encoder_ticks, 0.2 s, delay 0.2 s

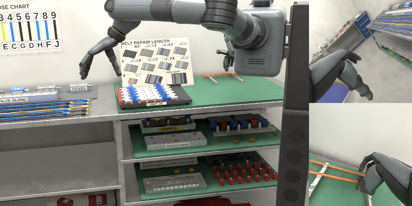R joints 39 110 -93 82 -139 25 -59, 317 -775 61, 17 -17 -97, 18 -96 20, 4, tips 17 32 108, 25 61 109, 6 44 75, -13 40 67. L joints 63 107 -59 105 -97 61 -135, 541 404 303, 0 0 -100, -92 -39 0, 96, tips 17 13 122, 29 -106 123, 6 -107 125, -18 -107 121. Torso joints 715. Base. Camera -86 1515 598, 35 -89 -31, -93 -35 -3
2487,3303,988,2978,472,2333,1375,4,17,32,108,25,61,109,6,44,75,-13,40,67,2770,3270,1373,3243,940,2744,511,96,17,13,122,29,-106,123,6,-107,125,-18,-107,121,715,0,0,2048

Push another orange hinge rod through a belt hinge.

2466,3254,986,2948,410,2330,1446,4,17,32,108,25,61,109,6,44,75,-13,40,67,2770,3270,1373,3243,940,2744,511,96,17,13,122,29,-106,123,6,-107,125,-18,-107,121,715,0,0,2048
